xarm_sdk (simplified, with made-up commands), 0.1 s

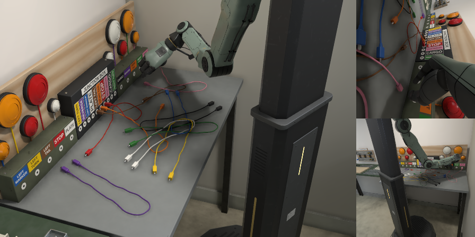R 672 -64 65, 62 13 -77, -19 98 0, 10, tips 19 35 149, 21 77 150, 8 52 89, -13 49 80. Base. Camera -670 940 880, 63 -56 -54, -67 -74 -1
arm.set_servo_cartesian([671.7, -64.5, 64.7, 179.7, 39.2, -169.0])
arm.set_gripper_position(76)
arm.move_thumb(19.2, 35.2, 148.6)
arm.move_index(20.5, 77.1, 150.2)
arm.move_middle(8.1, 52.0, 89.0)
arm.move_ring(-13.4, 48.7, 79.6)
base.move(0.0, 0.0, 0.0)

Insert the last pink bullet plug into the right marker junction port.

arm.set_servo_cartesian([672.6, -67.1, 64.1, 179.7, 39.6, -167.3])
arm.set_gripper_position(74)
arm.move_thumb(19.4, 35.2, 148.6)
arm.move_index(20.1, 76.9, 150.2)
arm.move_middle(8.0, 52.1, 88.7)
arm.move_ring(-13.4, 48.7, 79.7)
